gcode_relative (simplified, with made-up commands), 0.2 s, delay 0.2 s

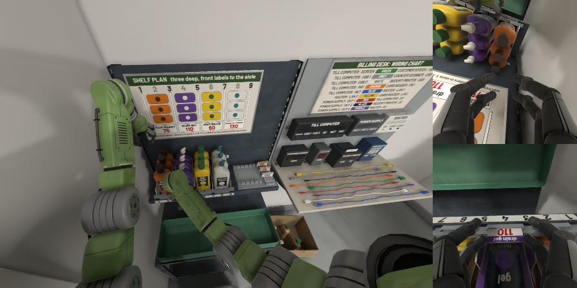R 547 117 960, 29 0 -96, 0 100 0, 81, tips 18 -48 147, 18 49 147, -18 43 147, -18 -43 147. L 639 250 1294, 36 3 -93, -27 96 -7, 29, tips 19 23 147, 18 -23 147, -18 -23 147, -18 23 147. Base. Camera 119 -7 1691, 75 -8 -65, -11 -99 0

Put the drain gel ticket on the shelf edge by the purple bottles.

T1 G91 G1 X-8.0 Y0.1 Z4.0 A0.0 B0.0 C0.0 S87.3
T1 M100 (thumb) 0.0 -4.5 0.1
T1 M100 (index) 0.0 3.6 0.0
T1 M100 (middle) 0.0 7.0 -0.1
T1 M100 (ring) 0.0 -6.9 -0.1
T2 G91 G1 X0.0 Y0.0 Z0.0 A0.0 B0.0 C0.0 S29.3
